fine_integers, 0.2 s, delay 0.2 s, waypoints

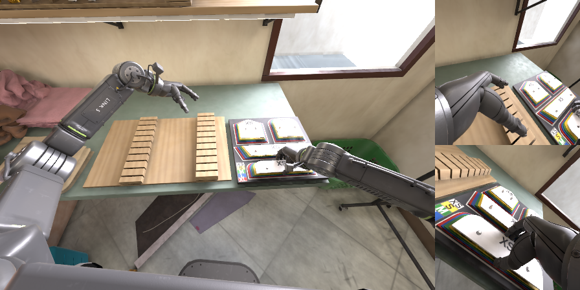R 482 -204 49, -1 10 -99, 99 16 0, 47, tips 12 9 105, 18 68 106, 3 68 105, -11 68 102, -23 65 92. L 603 134 213, -23 -71 -67, -97 13 19, 81, tips 12 10 103, 20 -87 105, 6 -90 105, -8 -34 55, -18 -33 50. Base. Head 4 51. Camera 130 5 582, 63 5 -78, 8 -100 0
48249,-20385,4899,-19831,-23354,-1086,4664,1243,874,10480,1780,6794,10569,335,6802,10541,-1071,6761,10201,-2254,6472,9179,60343,13355,21255,16245,-17153,5035,8060,1227,1012,10334,1985,-8746,10488,561,-8952,10518,-836,-3350,5547,-1802,-3292,4968,0,0,0,760,8899

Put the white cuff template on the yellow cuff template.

48274,-20423,4580,-19838,-23366,-1091,5418,1242,401,10479,1738,7351,10565,334,7345,10539,-1074,7340,10198,-2250,7097,9182,60324,13384,21198,16369,-17178,4965,8060,1229,1039,10348,1993,-8957,10469,555,-8973,10514,-838,-3351,5549,-1737,-3298,4900,4,-14,-3,780,8902
